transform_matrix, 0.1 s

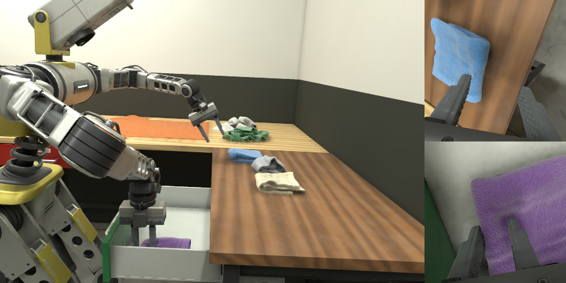R 311 -151 707, 4 0 -100, 100 -2 4, 30. L 496 376 900, 50 1 -87, -87 -1 -50, 56. Base. Camera 455 -966 1184, 2 97 -22, 100 -1 5
right matrix: 0.021 0.999 0.036 0.311 1.000 -0.020 -0.004 -0.151 -0.003 0.036 -0.999 0.707; gripper: 0.030
left matrix: 0.009 -0.869 0.495 0.496 -1.000 -0.006 0.007 0.376 -0.003 -0.495 -0.869 0.900; gripper: 0.056
base: 0.000 0.000 0.000

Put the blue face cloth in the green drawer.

right matrix: 0.020 1.000 0.013 0.304 1.000 -0.020 -0.005 -0.151 -0.005 0.013 -1.000 0.717; gripper: 0.035
